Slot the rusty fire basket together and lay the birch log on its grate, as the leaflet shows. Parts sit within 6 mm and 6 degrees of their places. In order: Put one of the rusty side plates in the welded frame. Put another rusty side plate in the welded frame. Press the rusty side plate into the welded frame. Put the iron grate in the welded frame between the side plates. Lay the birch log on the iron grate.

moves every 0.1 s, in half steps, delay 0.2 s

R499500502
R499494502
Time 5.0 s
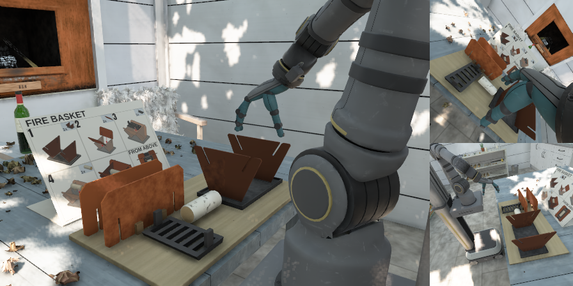C516 R525545425500600500417500555081t513490603i518589604m503590605e553480338

R499482502e500482500
R499462502e500464500
R499444502e500448500
R499436502e501444498
R499438502e501444498
R499442502e500444500
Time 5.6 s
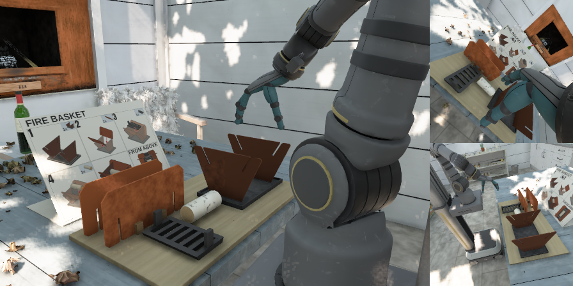C516 R525538425500600500417500555081t513490603i518589604m503590605e553473337

R499454502e499444502
R499470502e497456503
hold
hold
hold
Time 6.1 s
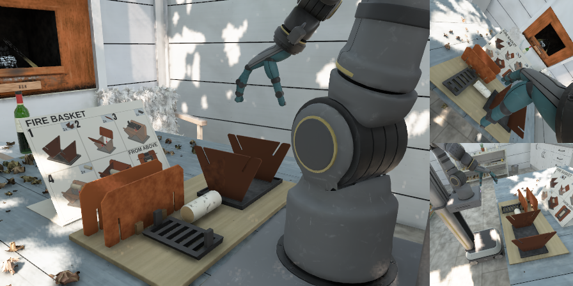C516 R525528425500600500417500555081t513490603i518589604m503590605e553464337

hold
hold
B500499500
B501491499
B502479498
B503464496
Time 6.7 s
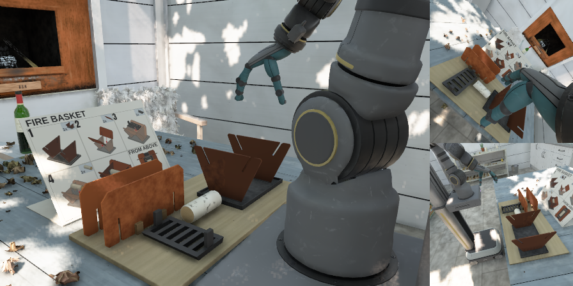C516 R525528425500600500417500555081t513490603i518589604m503590605e553463338

B503452495
B504443494
B504436494
B505432494
R500500503 B505432493
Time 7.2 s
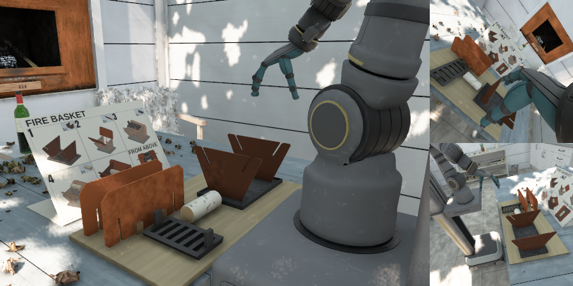C516 R537528444500600500417500556081t513490603i518589604m503590605e562463354

B505435493
B504441494
B503449495
B502460496
B502474497
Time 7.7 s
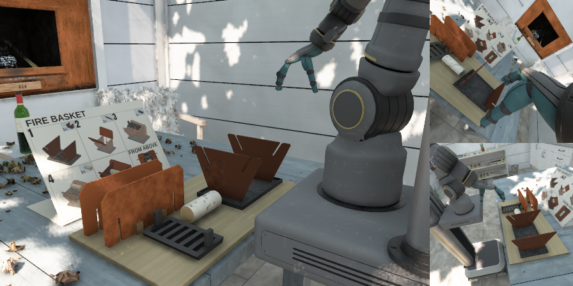C516 R556528473500600500419500558081t513490603i518589604m503590605e579463382

B501488499
hold
hold
hold
hold
